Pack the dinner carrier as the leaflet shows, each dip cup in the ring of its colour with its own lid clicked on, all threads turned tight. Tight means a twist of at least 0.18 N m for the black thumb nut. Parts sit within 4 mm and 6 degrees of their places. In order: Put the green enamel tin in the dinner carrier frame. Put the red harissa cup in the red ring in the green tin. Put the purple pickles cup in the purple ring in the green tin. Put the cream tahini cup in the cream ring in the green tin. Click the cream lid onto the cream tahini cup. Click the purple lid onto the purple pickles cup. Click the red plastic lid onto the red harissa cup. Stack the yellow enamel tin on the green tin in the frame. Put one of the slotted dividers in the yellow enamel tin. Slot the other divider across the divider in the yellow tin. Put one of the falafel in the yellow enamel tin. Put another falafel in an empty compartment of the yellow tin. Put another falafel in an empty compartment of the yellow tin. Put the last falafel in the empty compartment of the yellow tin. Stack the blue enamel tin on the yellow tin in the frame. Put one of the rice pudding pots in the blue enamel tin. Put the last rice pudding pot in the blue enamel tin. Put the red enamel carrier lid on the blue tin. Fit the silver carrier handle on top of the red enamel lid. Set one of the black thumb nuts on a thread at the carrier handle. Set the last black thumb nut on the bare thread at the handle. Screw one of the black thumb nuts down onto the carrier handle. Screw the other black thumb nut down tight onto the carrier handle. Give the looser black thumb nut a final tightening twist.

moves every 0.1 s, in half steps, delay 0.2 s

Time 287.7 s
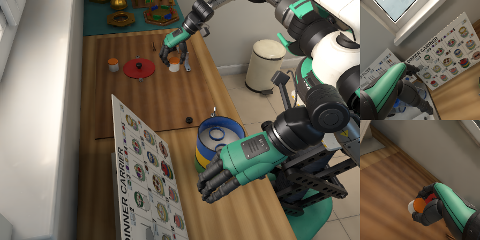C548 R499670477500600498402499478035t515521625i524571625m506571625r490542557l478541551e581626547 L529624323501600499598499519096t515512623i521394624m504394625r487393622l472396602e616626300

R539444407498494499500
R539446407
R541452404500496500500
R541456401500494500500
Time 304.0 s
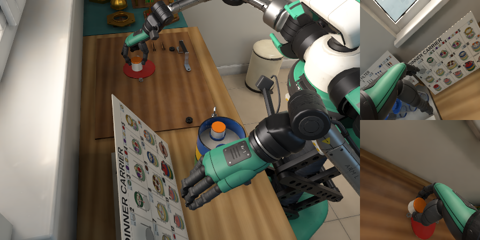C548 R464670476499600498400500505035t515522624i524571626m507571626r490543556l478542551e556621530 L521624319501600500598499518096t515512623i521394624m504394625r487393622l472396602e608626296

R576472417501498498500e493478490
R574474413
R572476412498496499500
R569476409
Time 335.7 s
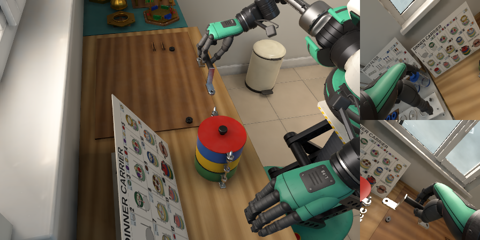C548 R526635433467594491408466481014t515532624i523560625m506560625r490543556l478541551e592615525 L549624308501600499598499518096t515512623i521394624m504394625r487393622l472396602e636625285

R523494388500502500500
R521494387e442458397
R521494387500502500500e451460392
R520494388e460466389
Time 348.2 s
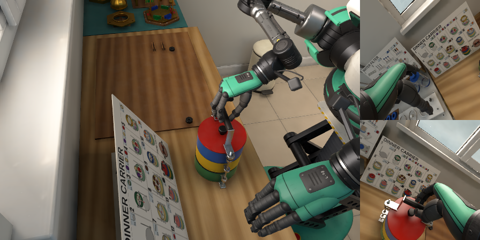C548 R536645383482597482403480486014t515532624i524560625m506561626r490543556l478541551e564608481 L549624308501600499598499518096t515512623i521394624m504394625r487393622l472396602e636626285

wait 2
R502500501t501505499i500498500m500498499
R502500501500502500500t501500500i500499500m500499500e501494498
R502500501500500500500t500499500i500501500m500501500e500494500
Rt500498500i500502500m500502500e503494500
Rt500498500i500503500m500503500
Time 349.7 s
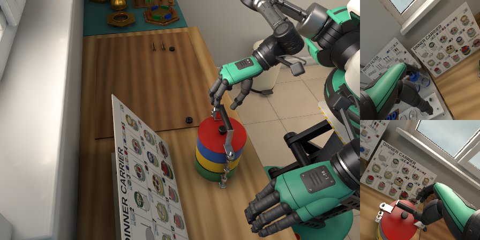C548 R534635386483597485404481482030t515525624i524569626m507570626r490541562l479539556e566604485 L549624308501600500598499518096t515512623i521394624m504394625r487393622l472396602e636626285

R459560579524472498500e520532564
R464574573521474498500e518540556
R468582563518476499500r500499501e517538547
R470588557517480500500
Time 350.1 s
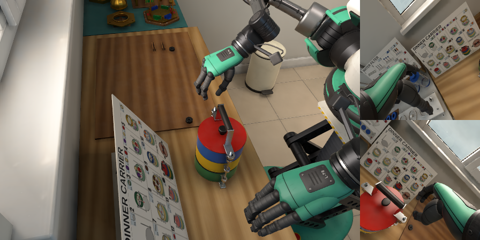C548 R526642403487599498409487461030t515524624i524569626m507570625r490541565l478539559e570609498 L549624308501600499598499518096t515512623i521394624m504394625r487393622l472396602e636626285

R474592553516482502500
R475594551514482501500
R476594549514482501500
R473594550514484501500
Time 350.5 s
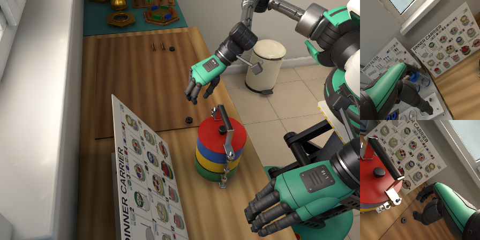C548 R519659415486599508416493447030t515524624i524569626m507570625r490540566l478540559e573617506 L549624308501600500598499518096t515512623i521394624m504394625r487393622l472396602e636626285

R477592545513484502500e511526518
R485578531509490502500e506520509
R493560517504494501500e502516504
R499534504502498501500
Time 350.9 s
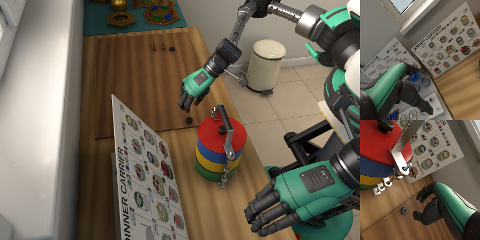C548 R515675424485598515422497438030t515524624i524569626m507570625r490540566l478540559e576624511 L549624308501600500598499518096t515512623i521394624m504394625r487393622l472396602e636626285

hold
hold
hold
hold
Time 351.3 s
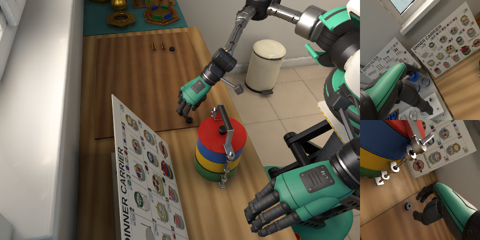C548 R513686427483597517424499435030t515524624i524569626m507570625r490540566l478540559e576626512 L549624308501600499598499518096t515512623i521394624m504394625r487393622l472396602e636626285

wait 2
R502514497501500498500t500495500i500505500m500505500
R504528495
R505538496501498498500
R503536500
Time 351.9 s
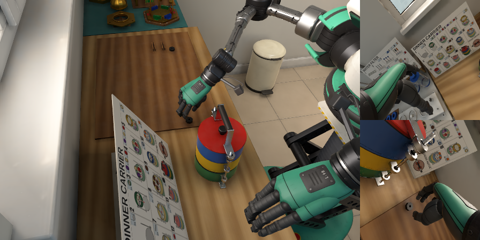C548 R514688427484597518424499435035t515522624i524572626m507572625r490540566l478540559e576626511 L549624308501600499598499518096t515512623i521394624m504394625r487393622l472396602e636626285

R502530501
R500524500
R500514500
hold
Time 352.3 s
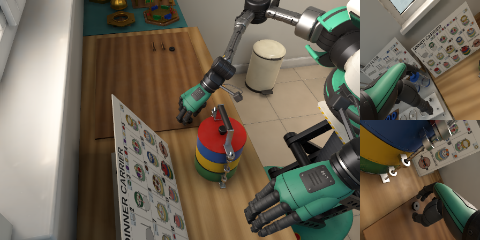C548 R514695426484597518425500434040t515520624i524574626m507575625r490540566l478540559e575629510 L549624308501600499598499518096t515512623i521394624m504394625r487393622l472396602e636626285

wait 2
Rt500506500i500494500m500496500
hold
Ri500494500m500496500
Rt500504500i500494500m500496500
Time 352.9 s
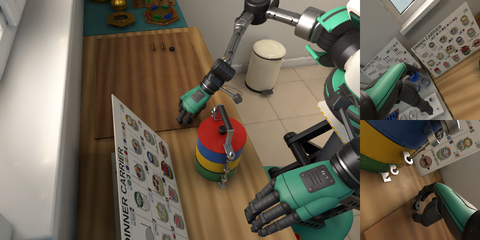C548 R514696426484597518425500434040t515520624i524574626m507574625r490540566l478540559e575630510 L549624308501600499598499518096t515512623i521394624m504394625r487393622l472396602e636626285

Rt500504500i500494500m500496500
Rt500504500i500494500m500496500
Rt500504500i500494500m500496500
Rt500499500i499499499m500496500
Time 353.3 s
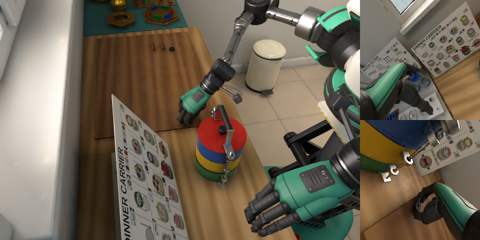C548 R514696426484597518425500434026t515526624i524566626m507569625r490540566l478540559e575630510 L549624308501600499598499518096t515512623i521394624m504394625r487393622l472396602e636626285

Rm500496500
Rm500495500
Rt501503499i500499500m500501500
Rt501509498i500497499m500499499r500500499
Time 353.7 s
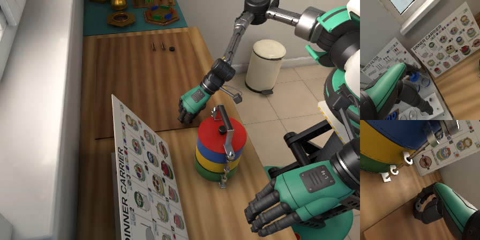C548 R514696426484597518425500434023t514526625i524563625m507564625r490540566l478540559e575630510 L549624308501600499598499518096t515512623i521394624m504394625r487393622l472396602e636626285

Rt501511498i500496499m500498499r500500497l500500497
Rt501511498i499495499m499496499l501500497
Ri499494499m499495498r500500497
Rr500500497l501501498
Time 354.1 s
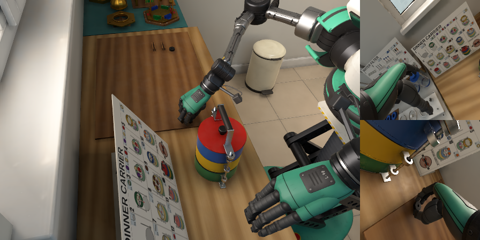C548 R514696426484597518425500434021t515528624i524563625m507564625r490540565l478540558e575630510 L549624308501600499598499518096t515512623i521394624m504394625r487393622l472396602e636626285

Ri499493498l500500498
Rt500509498r500500497l500500498
Rr500500497l500500498
R500496500
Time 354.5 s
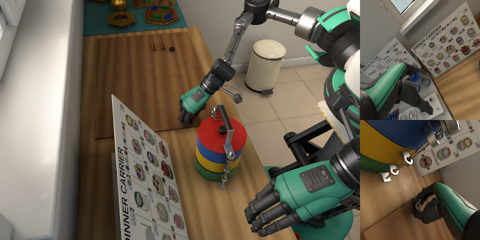C548 R514696426484597518425500434020t515528624i524563626m506563625r490540561l479540555e575630510 L549624308501600499598499518096t515512623i521394624m504394625r487393622l472396602e636626285

R500472500m500497499r500501498l500501498
R499446494
R494422471e489466484
R489414444501498498500r499501499l500501499e472460460
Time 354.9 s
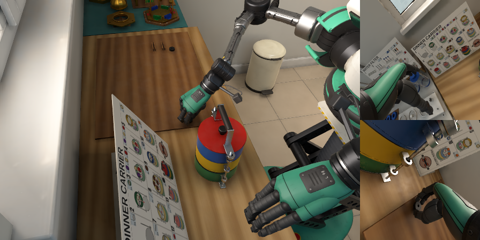C548 R514694426484597518425500434020t514528624i524563625m506563625r490540558l479540553e575629510 L549624308501600499598499518096t515512623i521394624m504394625r487393622l472396602e636626285

R484414421e462460440
R482422413500496500500e461468429
R483422408r500501499e464468424
R489424410500496500500e470466423
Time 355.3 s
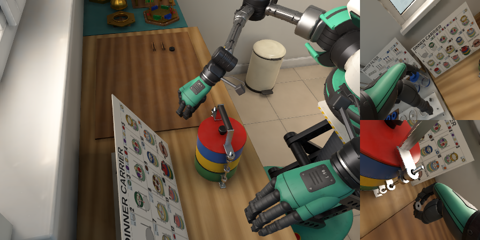C548 R512679417485597518425501434020t514528624i524563625m506563625r490541557l478542551e571623504 L549624308501600499598499518096t515512623i521394624m504394625r487393622l472396602e636626285

R499422410
R511422411500496500500
R524422413499496502500
R536424417499496502500
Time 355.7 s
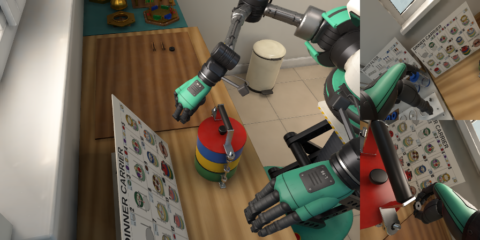C548 R510665401484597518427501432020t514528624i524563625m506563625r490542556l478542551e564616488 L549624308501600499598499518096t515512623i521394624m504394625r487393622l472396602e636626285

R549426424e501458438
R561428428500496500500e504456441
R568428431e510456446
R571434433500496500500e512462444
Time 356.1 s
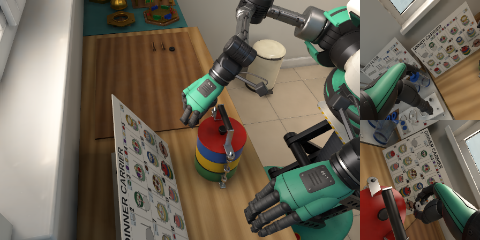C548 R517648382484597517429501430020t514528624i524563625m506563625r490542556l478542551e563609474 L549624308501600499598499518096t515512623i521394624m504394625r487393622l472396602e636626285

R574438433e514464441
R571452433497498500500e514470443
R557510450498498499500e506492462
R533568472500498500500e493520485
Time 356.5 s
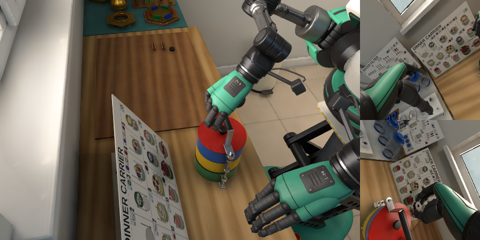C548 R531635369483597517430500428020t514528624i524563625m506563625r490542556l478542551e565601463 L549624308501600499598499518096t515512623i521394624m504394625r487393622l472396602e636626285

R513588489e488530496
R502574497e489528504
R500540500
hold
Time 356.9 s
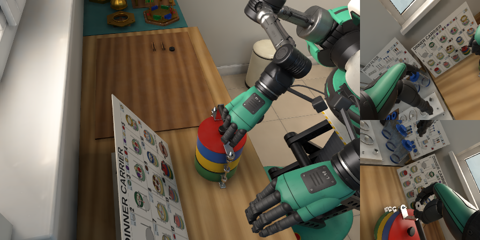C548 R539643361483597517431500428020t514528624i524563625m506563625r490542556l478542551e565602458 L550624308501600500598499518096t515512623i521394624m504394625r487393622l472396602e636626285

hold
hold
hold
hold
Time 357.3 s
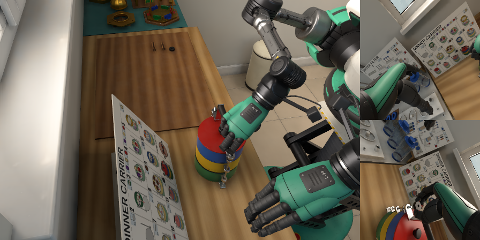C548 R539648361483597516431500428020t514528624i524563625m506563625r490542556l478542551e564604458 L549624308501600499598499518096t515512623i521394624m504394625r487393622l472396602e636626285

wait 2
R500500500
R502504501
R503510502
R503512502
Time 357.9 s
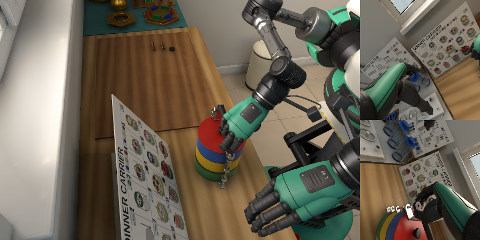C548 R539648361483597516431500428020t514528624i524563625m506563625r490542556l478542551e564604458 L549624308501600499598499518096t515512623i521394624m504394625r487393622l472396602e636626285

R504512501
R503510500
R503510500
R502510501
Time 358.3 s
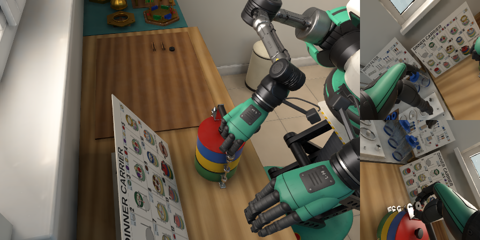C548 R539650362483597516431500428020t514528624i524563625m506563625r490542556l478542551e564605458 L549624308501600499598499518096t515512623i521394624m504394625r487393622l472396602e636626285

R502510501
R500508500
R500508500
R500508500
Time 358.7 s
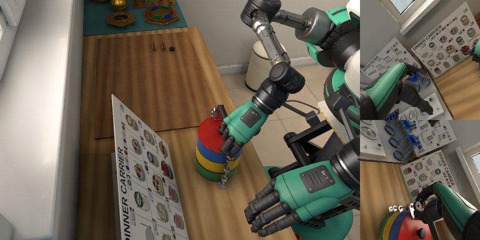C548 R540652362483597516431500428020t514528624i524563625m506563625r490542556l478542551e563606458 L549624308501600499598499518096t515512623i521394624m504394625r487393622l472396602e636626285

R502510501
R500510500
R500510500
R500510500
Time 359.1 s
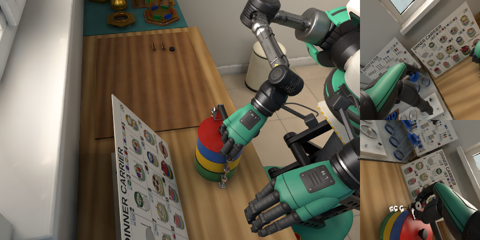C548 R540654362483597516431500428020t514528624i524563625m506563625r490542556l478542551e563607458 L549624308501600499598499518096t515512623i521394624m504394625r487393622l472396602e636626285

R500498500
R500498500t501511497i499493498r500501499
Rm501497499
hold
